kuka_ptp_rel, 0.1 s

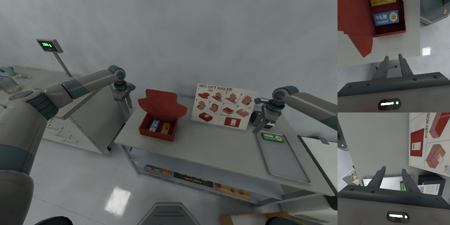R joints 66 69 -72 89 82 -85 -44, 573 -548 142, 0 1 -100, 89 -46 -1, 60. L joints 81 38 -83 80 82 -89 -63, 702 275 182, 0 0 -100, -97 25 0, 36. Torso joints 790. Base. Head 0 45. Camera 137 -1 718, 70 0 -71, 0 -100 0

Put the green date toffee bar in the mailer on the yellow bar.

R: PTP_REL {A1 -0.37, A2 -0.28, A3 0.55, A4 -5.99, A5 0.64, A6 0.72, A7 -8.09}
